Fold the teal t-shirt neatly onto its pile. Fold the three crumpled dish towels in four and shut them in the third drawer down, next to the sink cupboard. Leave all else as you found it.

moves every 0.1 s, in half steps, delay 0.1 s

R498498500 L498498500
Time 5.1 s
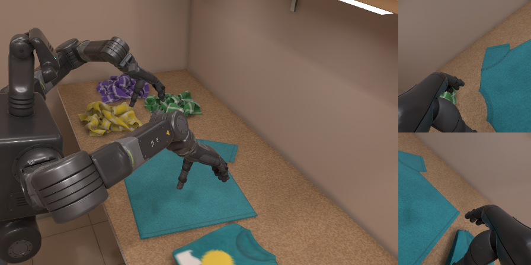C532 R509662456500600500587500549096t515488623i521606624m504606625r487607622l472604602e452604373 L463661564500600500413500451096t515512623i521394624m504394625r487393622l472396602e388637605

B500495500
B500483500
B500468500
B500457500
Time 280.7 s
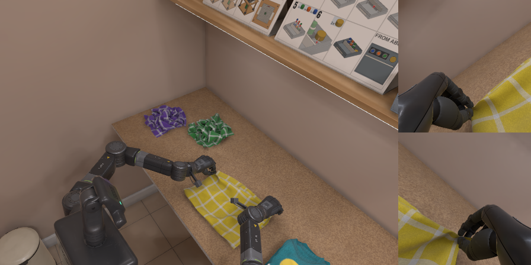C542 R570800455529592527567460563000t517544622i522559625m504558625r488554622l472556609e528755348 L510799512539587530431549447000t515464624i523452625m504454625r487453622l473451609e398763508

hold
L498496498
hold
hold
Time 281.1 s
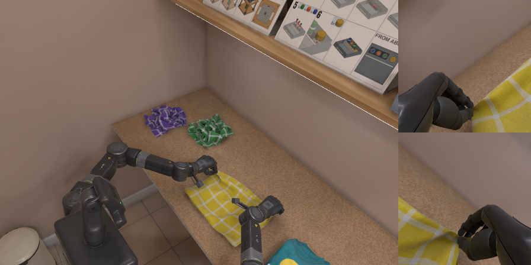C542 R571801456530591528567459562000t517544622i522559625m504558625r488554622l472556609e527757349 L511800513539587531431550447000t515464624i522452625m504454625r487453622l473451609e399764508

hold
R504500504504502496500 L510504505503500494500
R507502509509502491500 L521510512507500491500
R509506511509500489500 L519516510509500491500
R507504509509500489500e497516506 L514514505505500492500
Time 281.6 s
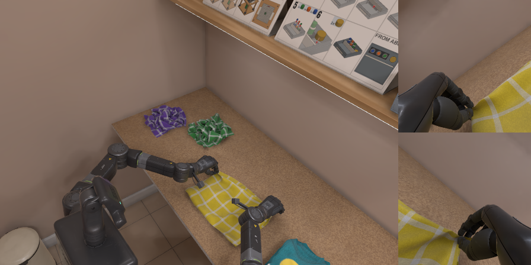C542 R572801457533589530566455561000t517544622i522559625m504558625r488554622l472556609e527759350 L514801514542585533433553448000t515464624i522452625m504454625r487453622l473451609e400766507

R504506504505500494500 L504512502498500502500
R498508502500500502500 L498510498491500511500
R498510500493500509500 L496510496486500517500
R498510500487500515500 L496508496484500519500e512474501
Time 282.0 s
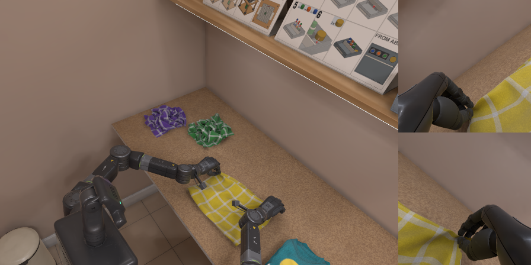C542 R573803459536587533564451559000t517544622i522559625m504558625r488554622l472556609e527761351 L516804515541585532433552447000t515464624i522452625m504453625r487453622l473451609e402767506

R500508498484500517500 L494506497484500521500
R498506498484500517500 L494504499486500521500
R496502498484500517500 L496502498486500519500
R496500498485500515500 L496498498486500517500
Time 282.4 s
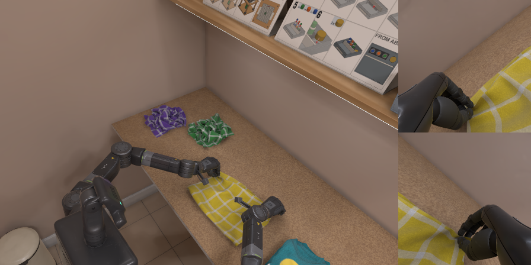C542 R573806459527593525568463563000t517544622i522559625m504558625r488554622l472556609e527757355 L514806514529593523427537443000t515464624i523452625m504454625r487453622l473451609e405762506

R496498498487500513500 L496500498488500515500
R498498496489500513500e496484522 L496498498488500515500
R498498496489500511500 L494498497491500513500
R496498498491500509500 L496498498493500511500
